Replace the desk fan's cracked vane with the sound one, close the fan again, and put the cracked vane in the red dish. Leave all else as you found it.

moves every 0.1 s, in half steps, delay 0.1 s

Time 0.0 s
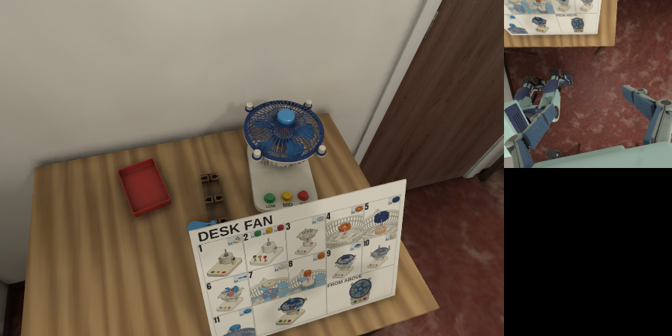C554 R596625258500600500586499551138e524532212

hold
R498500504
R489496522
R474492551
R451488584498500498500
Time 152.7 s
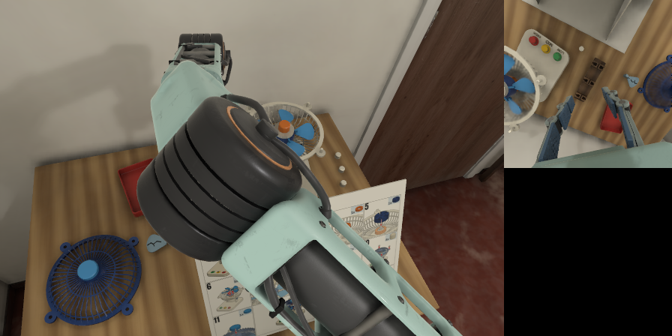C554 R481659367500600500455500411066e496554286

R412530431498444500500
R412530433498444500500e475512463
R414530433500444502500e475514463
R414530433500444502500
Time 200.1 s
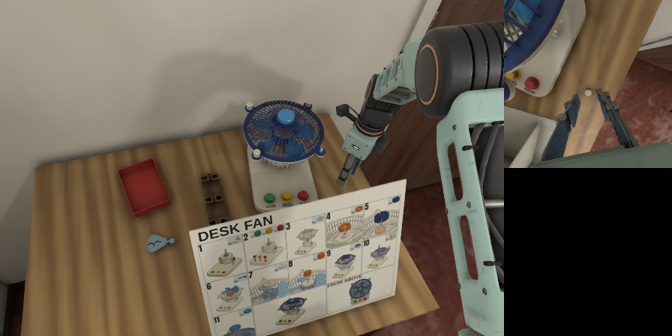C554 R574689387500600500563500578040e560558327

R502540498
R500528502
R498514500
hold
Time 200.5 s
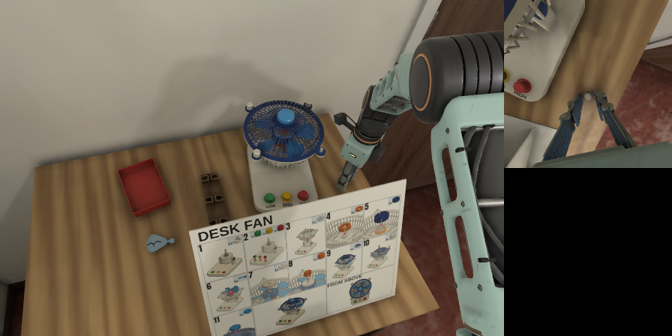C554 R574696387500600500563500578028e561562329

hold
R500500500500500500472
hold
hold
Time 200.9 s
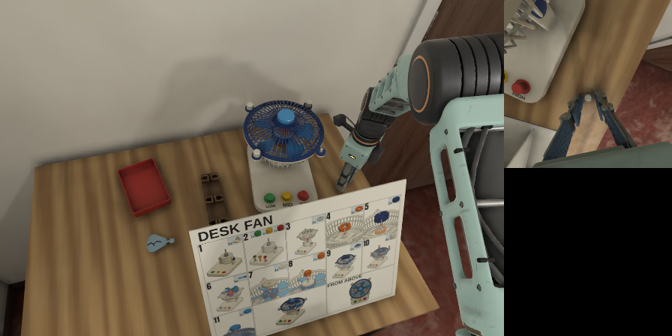C554 R574697387500600500563500578019e561562329

hold
hold
hold
hold
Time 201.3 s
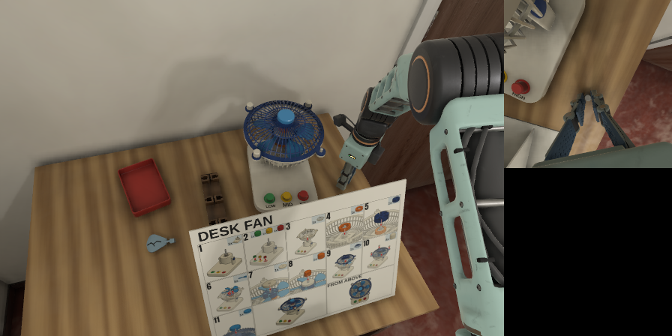C554 R574697387500600500563500578016e561562329

hold
R500478500
R498450500
R492422500
R484404499
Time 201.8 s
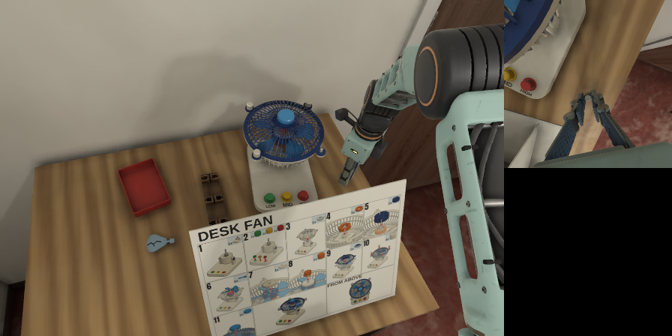C554 R573687387499600501563500578016e560555325

R474398499
R468394501e469442461
R462396499e467446459
R454400498
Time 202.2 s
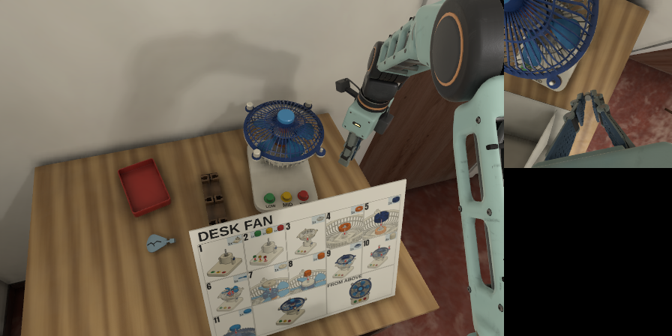C554 R566663387499600501563500578016e555541317

R446412500
R438426500
R442450500
R454472500
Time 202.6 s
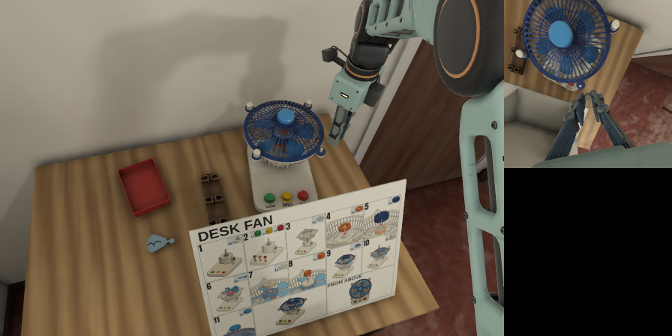C554 R554647386500600500563500578016e549534310

R476490501500500500500
R494498500
hold
R500500500
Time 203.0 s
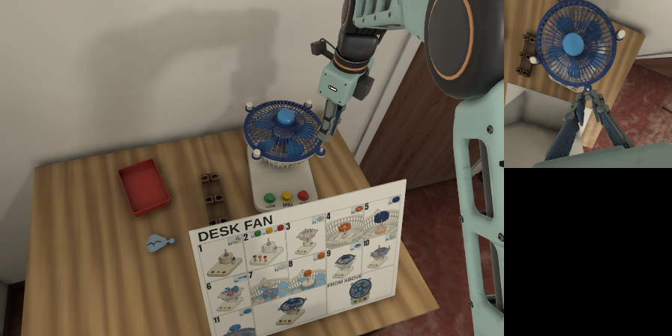C554 R551646386500600500563500578016e548534309

R498504500
R500520500
R502538500
R502548500
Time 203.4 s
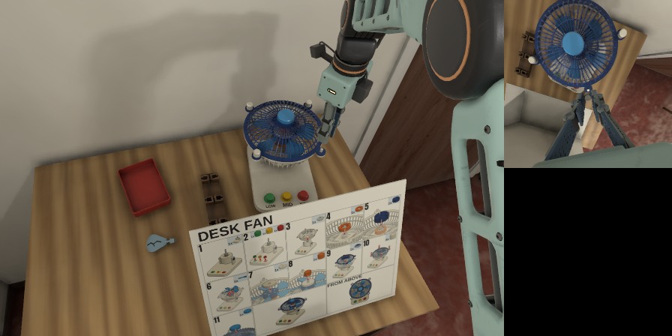C554 R551650386500600500563500578016e548535311

R500548500
R500536500
R502522498
R500510500500500500500
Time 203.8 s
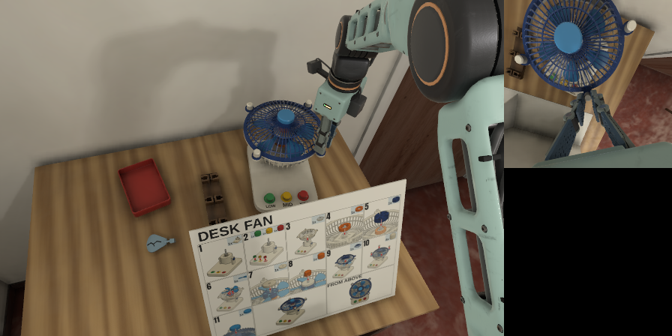C554 R551658386500600500563500578016e547539313

hold
hold
hold
R500510500
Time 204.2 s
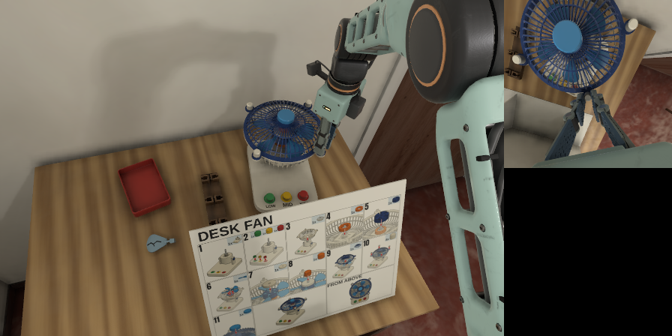C554 R551659386500600500563500578016e547539314

R500522500
R500528500
R500534500
R500536500
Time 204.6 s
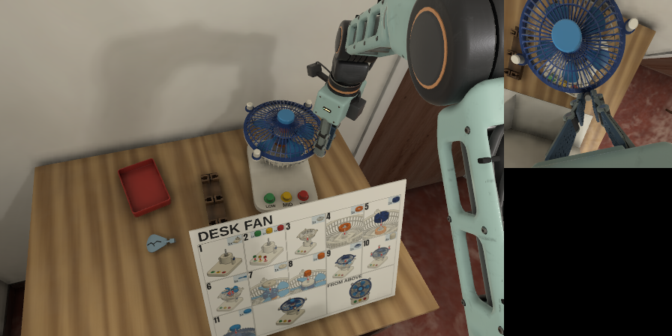C554 R551659386500600501563499578016e548540315

hold
hold
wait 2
R500522500
R500512500
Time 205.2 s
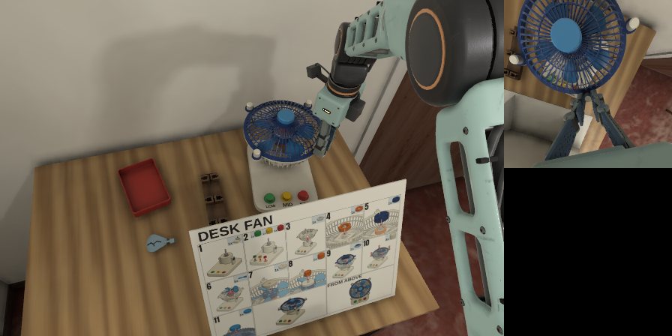C554 R551660386500600501563500578016e548540315

R500504500
R500498500
R500496500
hold
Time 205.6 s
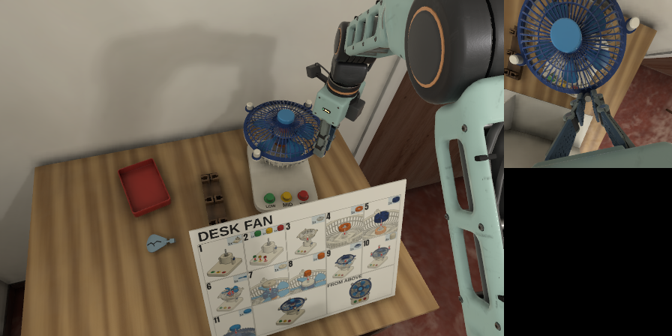C554 R551660386500600500563500578016e548540314

hold
R500498500500500500520
hold
R500500500
hold
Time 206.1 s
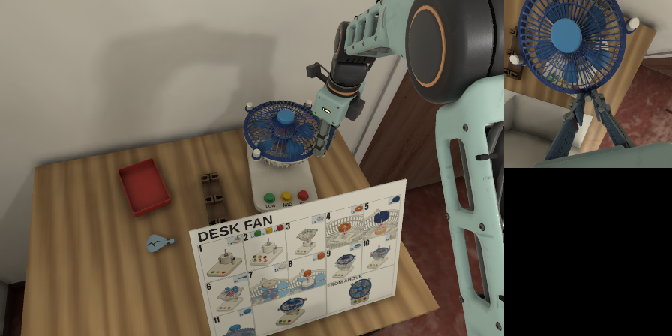C554 R551660386500600500563500578030e548540314

R500502498
hold
hold
R500498500
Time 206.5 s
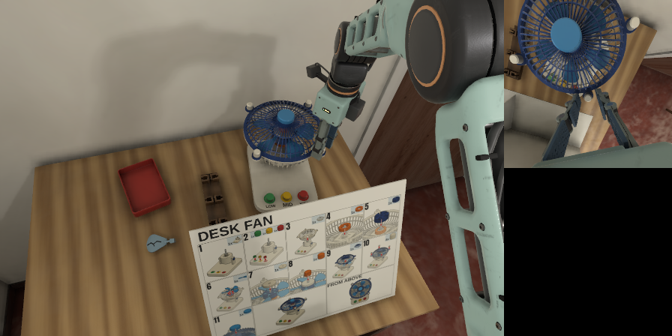C554 R551660386500600500563500578036e548540314

R500480500
R496458498502498502520
R478446489508494510500
R457446479511490516500
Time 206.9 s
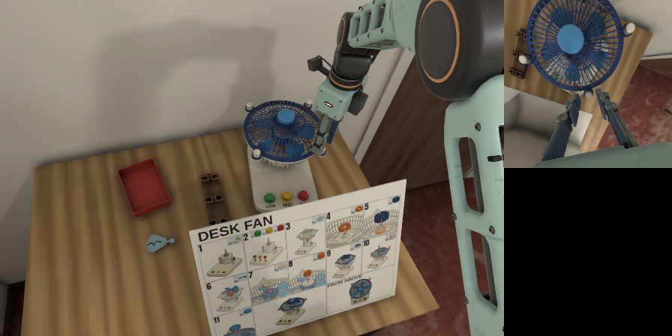C554 R549652385497600503561500579045e549534310

R433466466510484514500
R411492455504478506500e477474467
R400510451500474502500e461488475
R404516451500476500500
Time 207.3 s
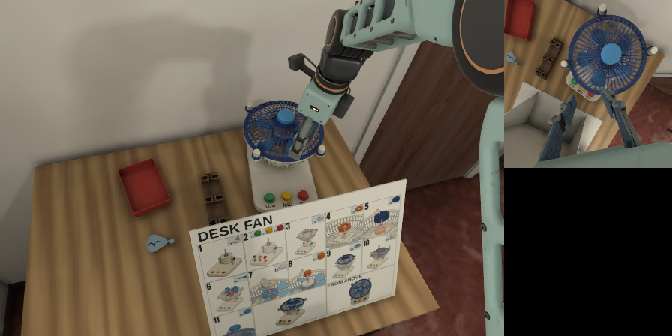C554 R531649376489599506548500588056e546527302

R406522449498476500500
R406528451500476500500
R406538453500476500500
R410546453500476500500
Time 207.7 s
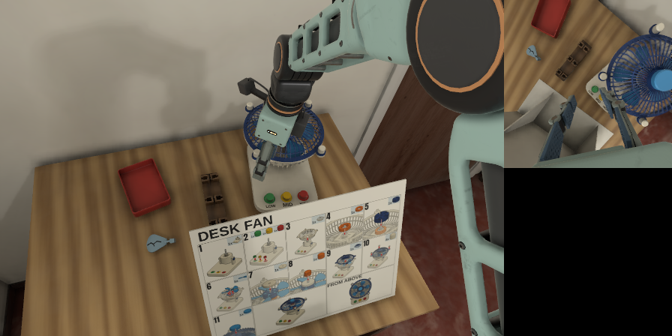C554 R510655366489599504531499595056e538528299

R411552453498478502500
R413554455498478502500
R415556457500478500500
R415558455502478500500
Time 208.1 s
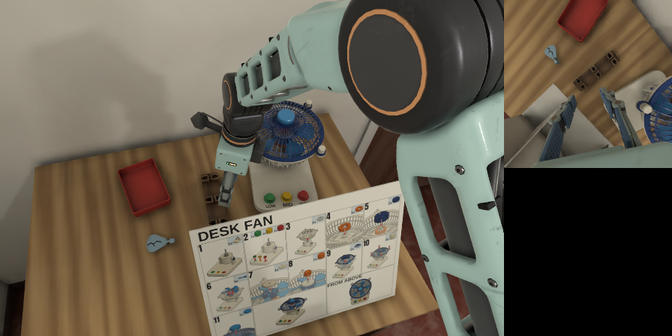C554 R491667356488599501515500599056e528534301

R415558457500478502500
R417556457500480502500
R421558459500480500500e444546496
R427552464500482500500
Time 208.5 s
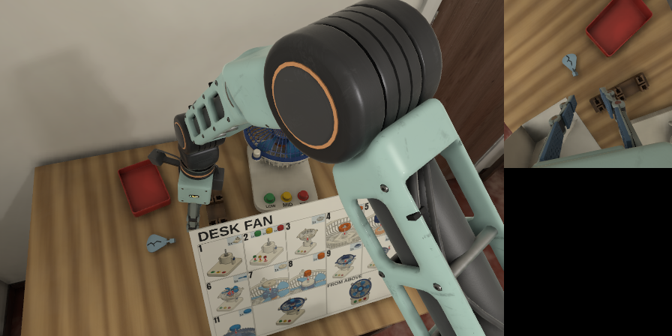C554 R472680346488599500498500600056e516544301

R445542472500486502500
R467530481502492502500
R484516491502496502500
hold
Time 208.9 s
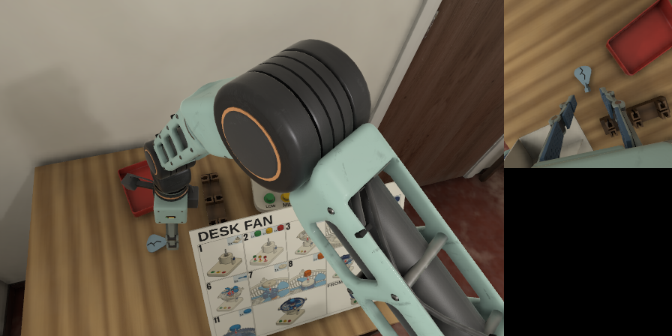C554 R464687342488599499491500600056e510550301

hold
hold
R500522500500500500468
R500546502
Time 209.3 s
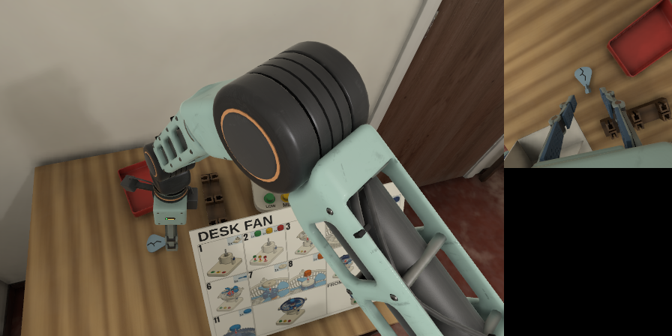C554 R464689342488599499491500600055e510551302

R502548502
R500534502500500500500
R500518498
hold
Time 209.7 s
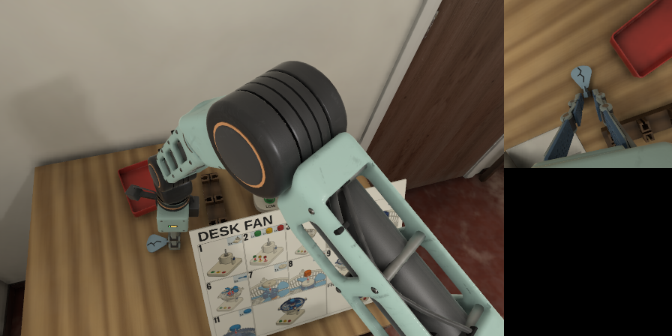C554 R464697342488599499491500600024e509557304

R500500500
R500498500500500500476
hold
hold
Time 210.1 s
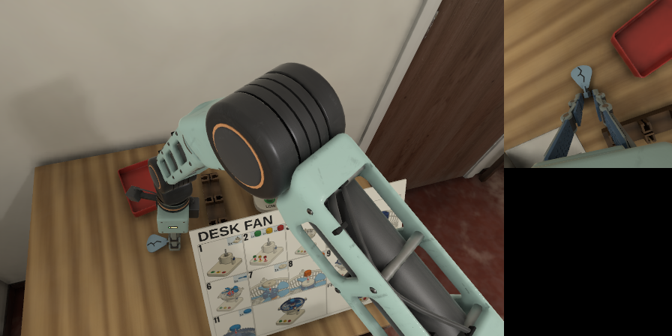C554 R464696342488599499491500600015e509557304

hold
hold
hold
hold
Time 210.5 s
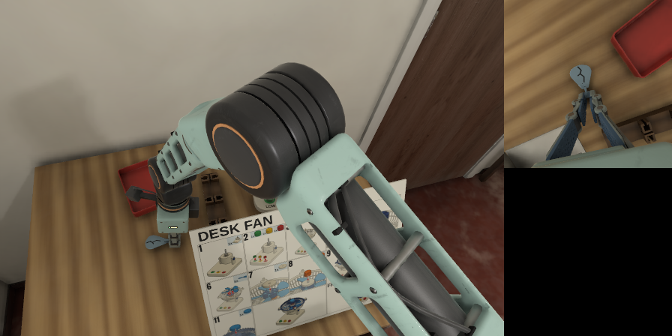C554 R464696342488599499491500600009e509557304

hold
R500476502
R498448504500502500500
R491424516500512500500
R481422535500528500500
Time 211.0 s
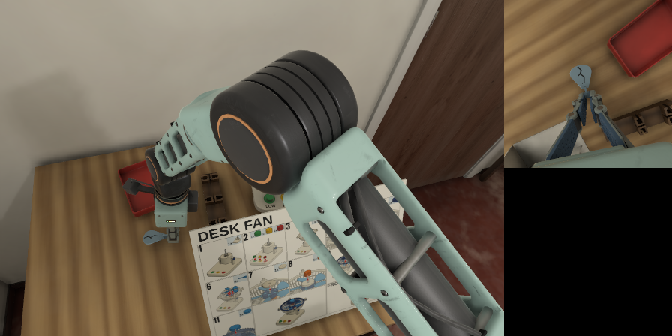C554 R463686343488599500495500600009e510551301

R464452569498550500500
R447492592500568500500
R443516602500574500500
R445516598502572500500
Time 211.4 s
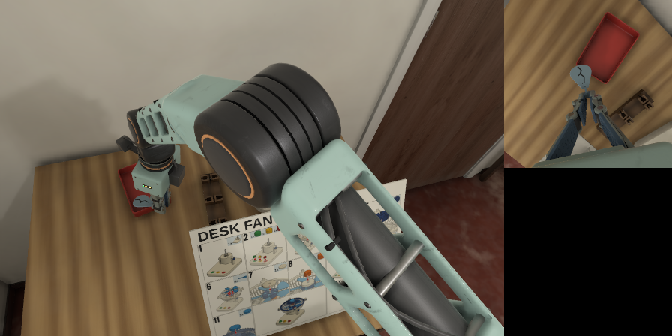C554 R453681362489599504540501592009e504561302

R458512575504556500500
R470510551504538502500
R483506527502520502500
hold
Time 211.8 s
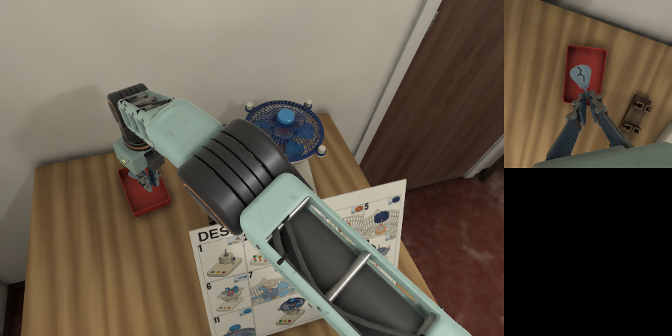C554 R446683374491599508566500575009e500577305

hold
hold
R494520498500502500500
R490538496500504500500
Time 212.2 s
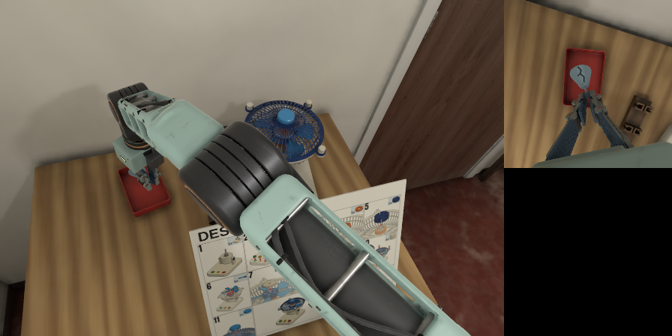C554 R446684374491599508567500574009e500578305

R492550496
R498546498502500500500
R502538500
R500526500
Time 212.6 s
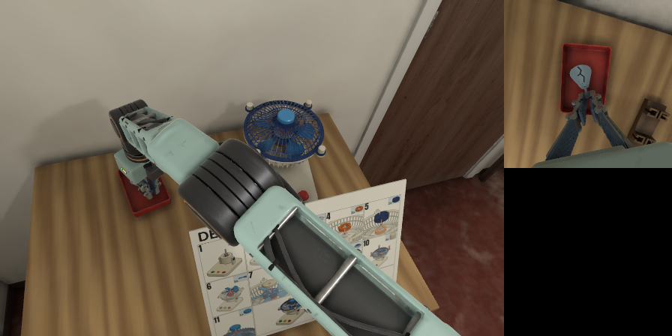C554 R445694373491599508567500574009e499585305

hold
R500502500500500500517
hold
hold
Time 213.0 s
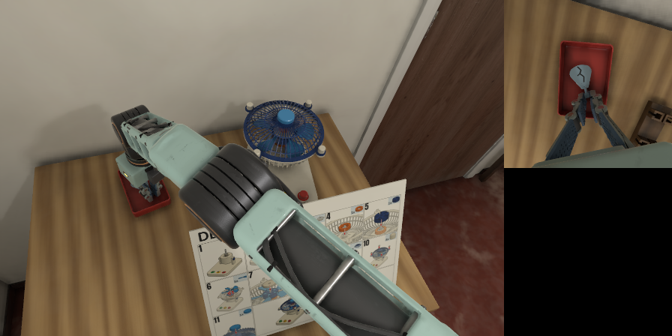C554 R445696373491599509568500574020e499587305

hold
hold
hold
hold
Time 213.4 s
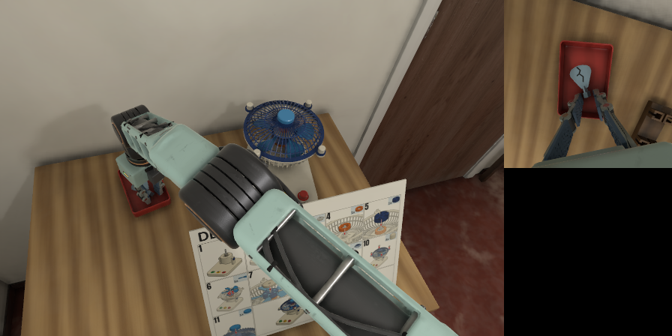C554 R445696373491599509568500574026e499587305

hold
hold
R500480500
R500458500
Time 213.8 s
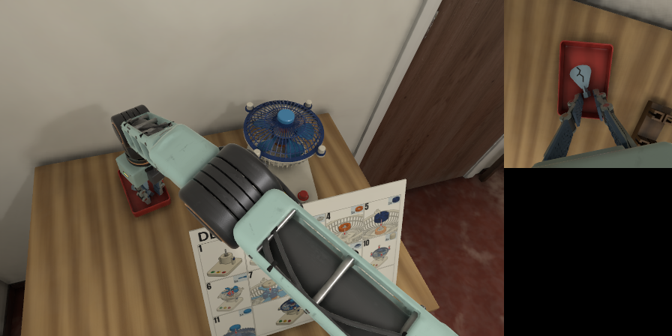C554 R445695373491599508568500574026e499585305

R502438496e496448486
R510430490500500500534e497434482
R519416481
R527404471
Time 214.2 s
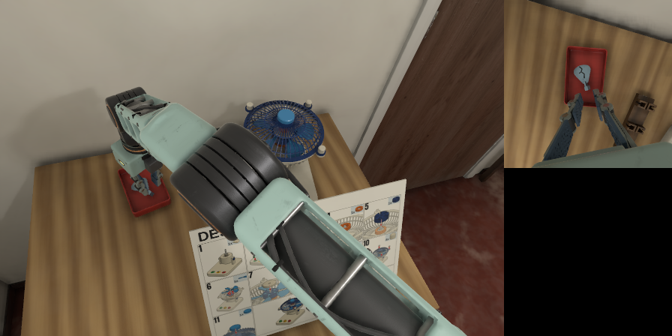C554 R447679371491599509567500574033e500569301

R531400463
R533400461
R533404461498500498500
R533410463
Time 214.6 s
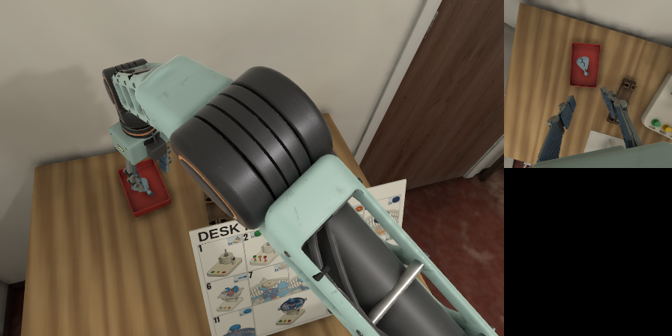C554 R454657363490599509568500574060e505547292

R525432473
R517454483
R508478490
hold
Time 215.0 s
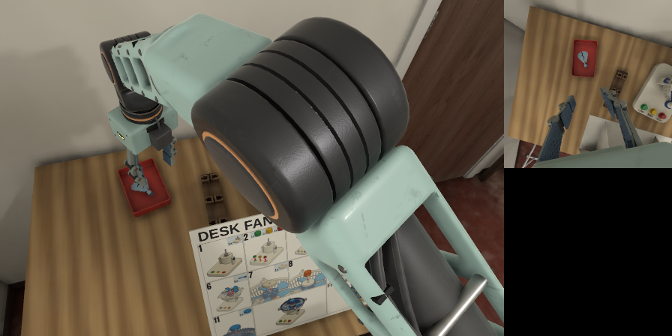C554 R458646358491599509567500574060e509537287

hold
R500500502
hold
hold
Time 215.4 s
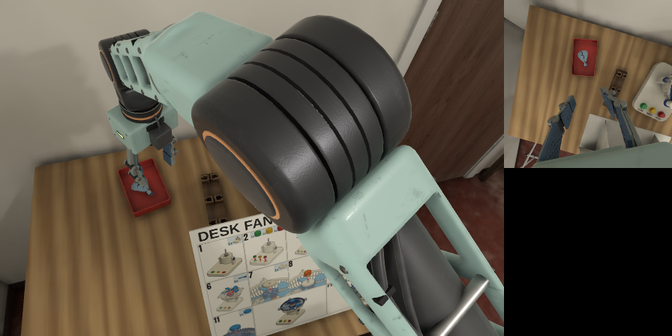C554 R458646358491599509567500574060e509538287

hold
hold
hold
hold
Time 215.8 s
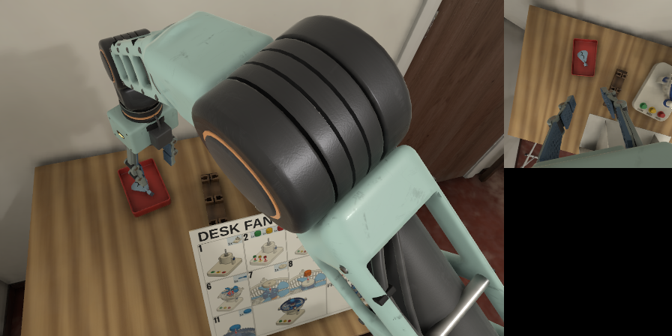C554 R458646358491599508568500574060e509538287

hold
hold
hold
hold
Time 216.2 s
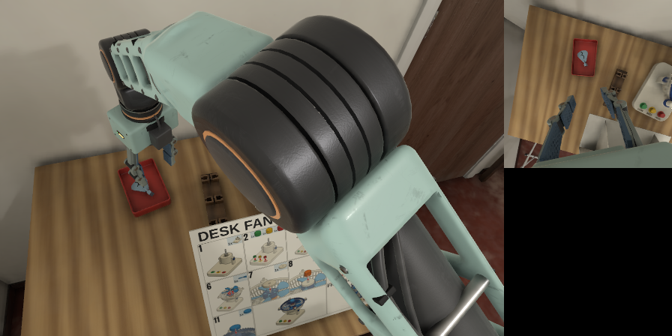C554 R458646358491599508568500574060e509538287

done
